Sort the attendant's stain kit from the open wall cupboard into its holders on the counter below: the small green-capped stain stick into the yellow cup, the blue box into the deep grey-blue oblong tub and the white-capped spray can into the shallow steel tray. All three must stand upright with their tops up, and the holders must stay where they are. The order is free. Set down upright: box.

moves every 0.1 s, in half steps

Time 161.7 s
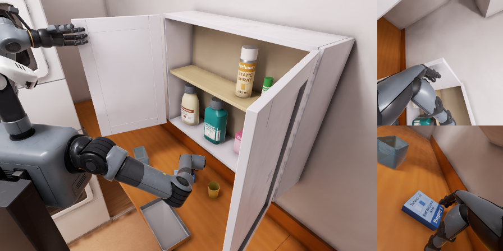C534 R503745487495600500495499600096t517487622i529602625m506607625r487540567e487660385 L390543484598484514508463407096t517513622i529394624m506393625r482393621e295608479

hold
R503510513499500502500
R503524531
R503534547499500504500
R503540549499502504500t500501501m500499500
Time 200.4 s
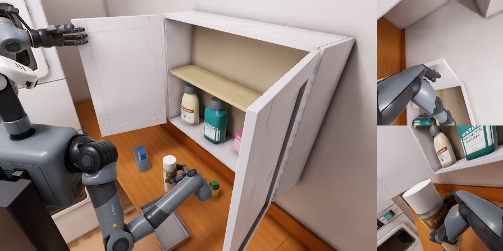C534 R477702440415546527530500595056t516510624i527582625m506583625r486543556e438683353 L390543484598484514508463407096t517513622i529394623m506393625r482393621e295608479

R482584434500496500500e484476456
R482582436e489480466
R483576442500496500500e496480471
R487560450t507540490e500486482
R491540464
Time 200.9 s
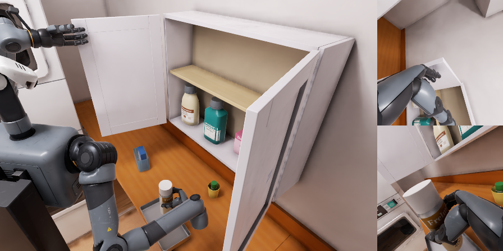C534 R472724423415546525527499596056t516510624i527582625m506583625r486543556e436678344 L390543484598484514508463407096t517513622i529394623m506393625r482393621e295608479

R496520483
hold
hold
hold
R494524498498500499500
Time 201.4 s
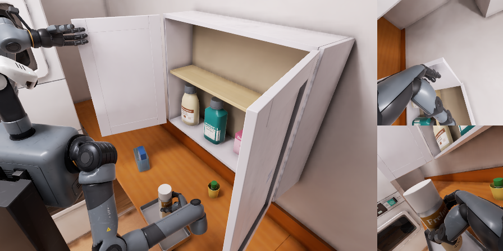C534 R471726421415546524527500596056t518510624i527582625m506583625r486543556e435678343 L390543484598484514508463407096t517513622i529394623m506393625r482393621e295608479

R490550497
R493556499
R497550500500500497500t504540490m500481495
R500536500
R500524500t502531495i499484498m500485497
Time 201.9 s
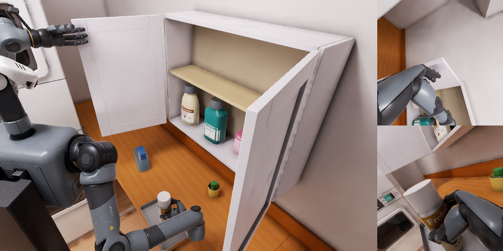C534 R470739421415547524527500596056t517510624i527582625m506583625r486543556e436681348 L390543484598484514508463407096t517513622i529394623m506393625r482393621e295608479

R498512499t501511499i500494499m500495499
R498502499t501500500i500501500m500501500
Rt501499500i500501500m500501500
Rt501499500i500502500m500501500
Rt501498500i500502500m500502500
Rt501494500i501505500m500505500r500499502
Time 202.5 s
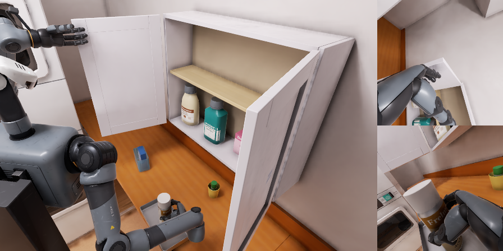C534 R470741421415547524527500596062t518507624i527585625m506586625r486543556e436681348 L390543484598484514508463407096t517513622i529394623m506393625r482393621e295608479

Rt500490500i501510500m500511500r500499505
Ri501510500m500510500r500499505
Rt499495500i501506500m500505500r500499505
Rt499499500r500499505
Rt499501500r500499505
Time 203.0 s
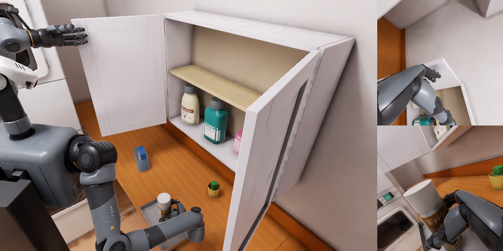C534 R470741421415547524527500596082t517497624i528595625m506596625r487541563e436681348 L390543484598484514508463407096t517513622i529394623m506393625r482393621e295608479

hold
Rt500501500
hold
R504498498
R526484493
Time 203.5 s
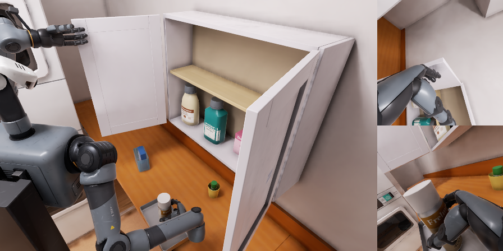C534 R471741420415547524527500596080t517498624i528595625m506595625r487540566e437681348 L390543484598484514508463407096t517513622i529394624m506393625r482393621e295608479

R549468488502500501500
R564458482
R568454480
R558460483
R543470489
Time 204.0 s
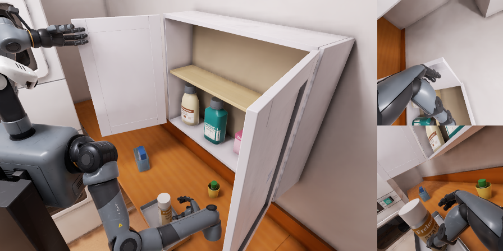C534 R487730416415547524527499596080t517498624i528595625m506595625r487540566e446678348 L390543484598484514508463407096t517513622i529394623m506393625r482393621e295608479

R522484495502500501500
hold
R500500500
hold
hold
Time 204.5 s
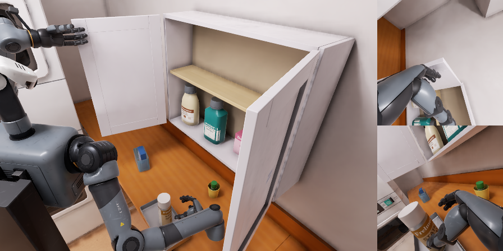C534 R489729416415546524527499596080t517498624i528595625m506595625r487540566e449678349 L390543484598484514508463407096t517513622i529394623m506393625r482393621e295608479

hold
hold
hold
hold
hold
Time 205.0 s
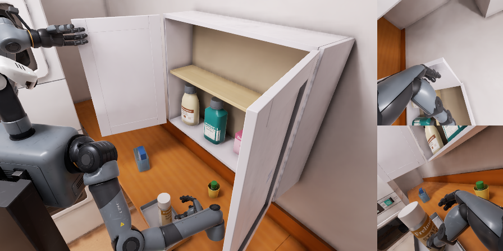C534 R489729416415546524527499596080t517498624i528595625m506595625r487540566e449678349 L390543484598484514508463407096t517513622i529394623m506393625r482393621e295608479

done
